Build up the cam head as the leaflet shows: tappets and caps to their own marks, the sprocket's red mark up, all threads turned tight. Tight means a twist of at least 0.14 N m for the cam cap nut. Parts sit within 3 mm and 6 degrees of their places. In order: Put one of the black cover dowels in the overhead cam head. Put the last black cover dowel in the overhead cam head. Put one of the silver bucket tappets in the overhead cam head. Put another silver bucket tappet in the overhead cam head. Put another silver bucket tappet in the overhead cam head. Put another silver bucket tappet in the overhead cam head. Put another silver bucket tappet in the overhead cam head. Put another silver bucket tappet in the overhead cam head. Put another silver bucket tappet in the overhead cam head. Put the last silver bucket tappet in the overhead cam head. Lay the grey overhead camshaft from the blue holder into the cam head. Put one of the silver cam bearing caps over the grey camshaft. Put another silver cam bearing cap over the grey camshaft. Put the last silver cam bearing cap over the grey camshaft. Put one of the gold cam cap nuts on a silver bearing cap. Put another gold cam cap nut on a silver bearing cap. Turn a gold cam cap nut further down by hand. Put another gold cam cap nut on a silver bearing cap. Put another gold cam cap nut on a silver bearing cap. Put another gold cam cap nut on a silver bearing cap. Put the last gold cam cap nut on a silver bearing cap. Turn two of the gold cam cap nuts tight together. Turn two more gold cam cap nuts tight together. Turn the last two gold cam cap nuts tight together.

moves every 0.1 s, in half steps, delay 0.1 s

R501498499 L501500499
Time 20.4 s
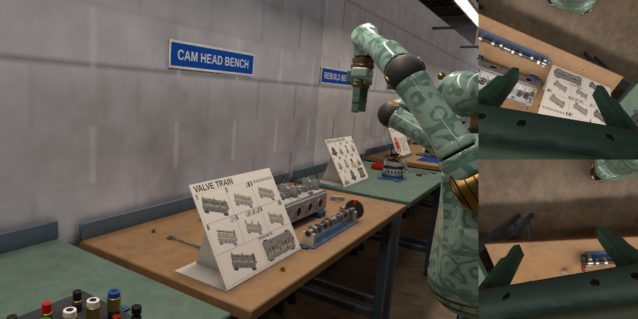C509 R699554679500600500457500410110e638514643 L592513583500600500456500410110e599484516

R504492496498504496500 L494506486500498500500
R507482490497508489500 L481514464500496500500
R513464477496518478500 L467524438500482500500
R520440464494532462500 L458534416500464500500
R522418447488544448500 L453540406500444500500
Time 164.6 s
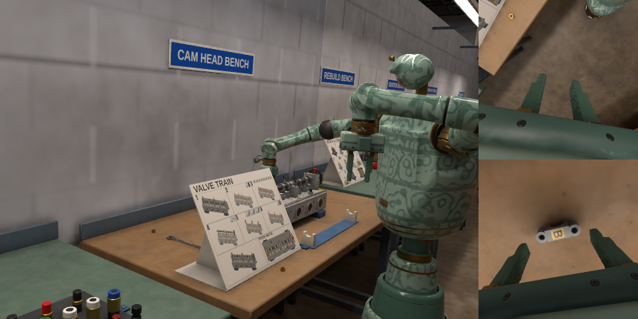C509 R540622765500600500552500585089e607542759 L582557534500600500599500489035e649508504

R496526501
R500528500
R500526502
R502522501
R500512500
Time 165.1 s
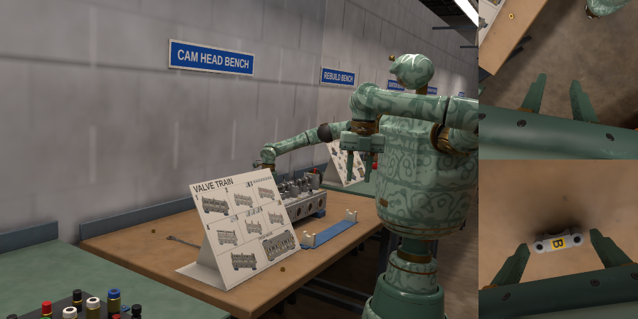C509 R539629766500600500552500585089e605546756 L582557534500600500599500489035e649509504

hold
hold
R502498500500500500460
R502498500500500500460
R502500500500500500460
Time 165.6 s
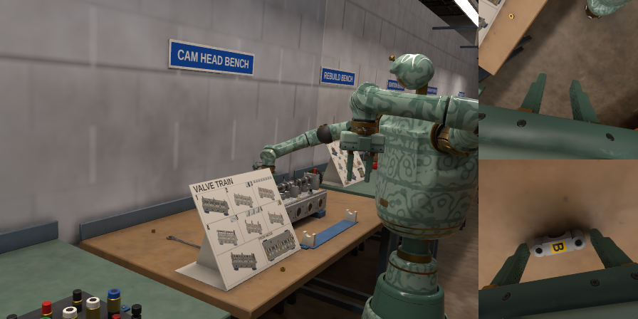C509 R539631765500600500552500585089e605546755 L582557534500600500599500489035e649508504

hold
R500498500500500500460
R500498500500500500490
R500498500500500500490
R500500500500500500490
hold
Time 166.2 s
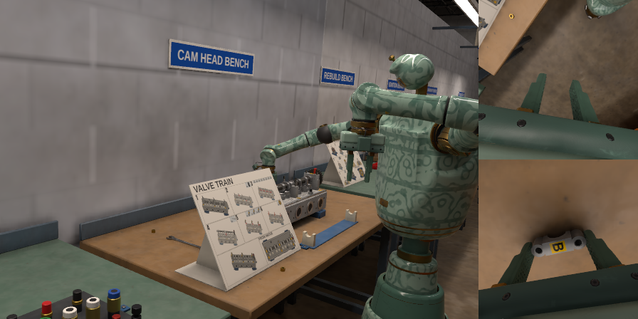C509 R539631765500600500552500585073e605546755 L582557534500600500599500489035e649509504

R502498500
hold
hold
hold
R502472491
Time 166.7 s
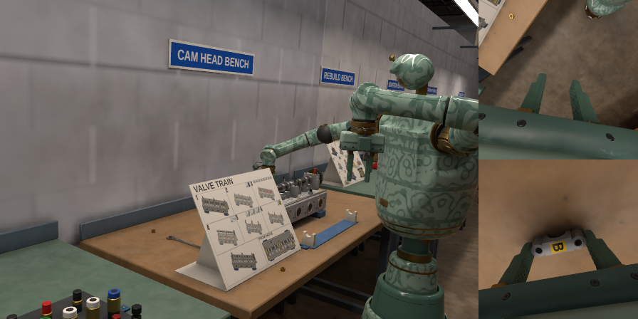C509 R539631765500600500552500585073e605546756 L582557534500600500599500489035e649508504

R505444478500496500500
R511428450500484500500
R514420421500472500500
R517416406500456500500
R521418403498442499500
